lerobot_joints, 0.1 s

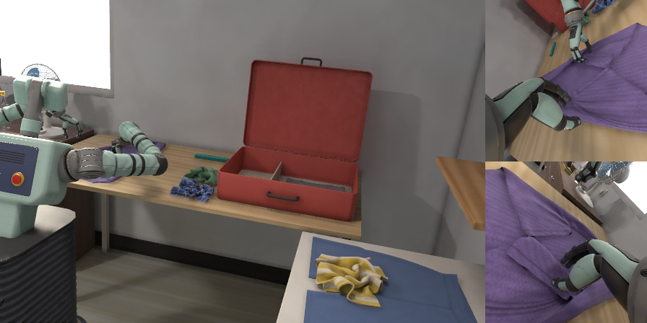R joints 84 50 -44 95 100 -83 26, 625 -77 42, 0 0 -100, 58 82 0, 30, tips 13 18 104, 18 60 105, 3 61 105. L joints 91 65 -42 96 119 -89 22, 616 158 132, 0 0 -100, -59 81 0, 33, tips 13 -17 105, 18 -62 106, 3 -62 105. Torso joints 86. Base. Camera -1209 -1099 748, 93 21 -31, 24 -97 8
{"right_j1.pos": 84.1, "right_j2.pos": 50.4, "right_j3.pos": -44.1, "right_j4.pos": 94.8, "right_j5.pos": 100.4, "right_j6.pos": -83.2, "right_j7.pos": 26.0, "right_grip.pos": 38, "right_thumb_x.pos": 12.7, "right_thumb_y.pos": 17.7, "right_thumb_z.pos": 104.5, "right_index_x.pos": 18.1, "right_index_y.pos": 60.0, "right_index_z.pos": 105.0, "right_middle_x.pos": 3.2, "right_middle_y.pos": 61.1, "right_middle_z.pos": 104.9, "left_j1.pos": 90.9, "left_j2.pos": 65.4, "left_j3.pos": -42.4, "left_j4.pos": 95.8, "left_j5.pos": 118.9, "left_j6.pos": -88.7, "left_j7.pos": 22.3, "left_grip.pos": 41, "left_thumb_x.pos": 12.5, "left_thumb_y.pos": -16.6, "left_thumb_z.pos": 104.6, "left_index_x.pos": 17.9, "left_index_y.pos": -62.1, "left_index_z.pos": 105.8, "left_middle_x.pos": 3.2, "left_middle_y.pos": -62.3, "left_middle_z.pos": 105.4, "t1.pos": 85.8, "forward.pos": 0.0, "left.pos": 0.0, "turn_left.pos": 0.0}

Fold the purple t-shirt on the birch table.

{"right_j1.pos": 82.8, "right_j2.pos": 50.1, "right_j3.pos": -44.2, "right_j4.pos": 95.0, "right_j5.pos": 99.0, "right_j6.pos": -82.0, "right_j7.pos": 25.3, "right_grip.pos": 37, "right_thumb_x.pos": 12.5, "right_thumb_y.pos": 17.4, "right_thumb_z.pos": 104.5, "right_index_x.pos": 18.1, "right_index_y.pos": 59.8, "right_index_z.pos": 105.3, "right_middle_x.pos": 3.2, "right_middle_y.pos": 61.1, "right_middle_z.pos": 104.8, "left_j1.pos": 90.9, "left_j2.pos": 65.4, "left_j3.pos": -42.4, "left_j4.pos": 95.7, "left_j5.pos": 118.9, "left_j6.pos": -88.7, "left_j7.pos": 22.3, "left_grip.pos": 41, "left_thumb_x.pos": 12.7, "left_thumb_y.pos": -16.6, "left_thumb_z.pos": 104.6, "left_index_x.pos": 17.9, "left_index_y.pos": -62.2, "left_index_z.pos": 105.7, "left_middle_x.pos": 3.2, "left_middle_y.pos": -62.4, "left_middle_z.pos": 105.4, "t1.pos": 85.8, "forward.pos": -0.1, "left.pos": 0.0, "turn_left.pos": 0.0}
